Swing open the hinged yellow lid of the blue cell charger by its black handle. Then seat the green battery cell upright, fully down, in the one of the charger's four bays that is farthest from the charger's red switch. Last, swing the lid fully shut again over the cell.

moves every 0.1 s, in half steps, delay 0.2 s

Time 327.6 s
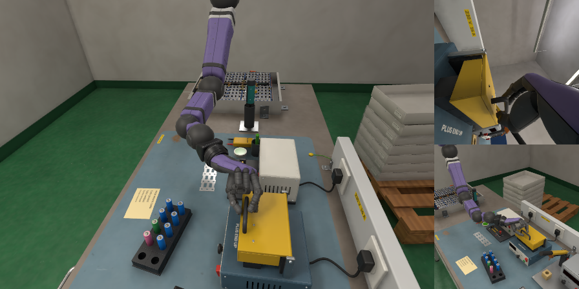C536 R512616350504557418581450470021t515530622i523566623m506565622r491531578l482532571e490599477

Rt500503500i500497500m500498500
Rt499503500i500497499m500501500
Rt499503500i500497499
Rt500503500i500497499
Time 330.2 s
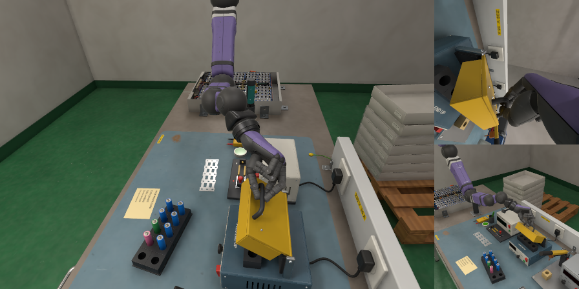C536 R521604349470556423594506468002t516541621i523554621m507561623r492528566l483530557e502595471

R537490492507500538500t499509496i500498499r500501498l501500500
R537492492505502537500t499512495i499497499m499494498
R535496493505502537500
R535498493505502537500t500515493i499497499m500493497
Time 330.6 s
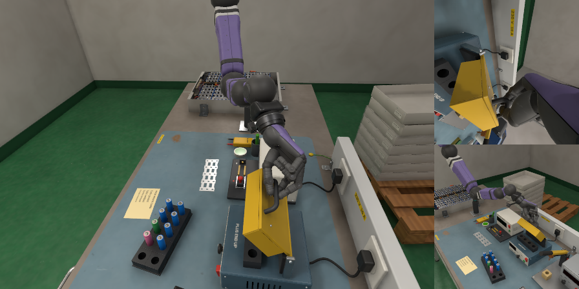C536 R528600348456549425589533469002t516541621i523555621m506561622r492529564l483531557e513592469

R535502493505502537500t502523488i499492497m500488494l500500501
R538506493507502538500t502521489i499493498m500489495
R538510493507502541500t501520491i499495499m499490496
R538512493507502541500t501518492i499497499
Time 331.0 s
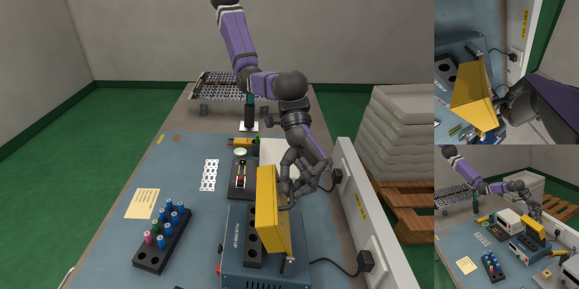C536 R535599347444539427578556471000t515542621i522553620m506560622r492529564l483531556e528586466

R534512495507502538500t500515493m499492497
R528512495505502534500t501513495i500497499m500492498
R520508497503500525500t500510496i500498499m500493498
R508504500501500513500t500508497i500499500m500494498
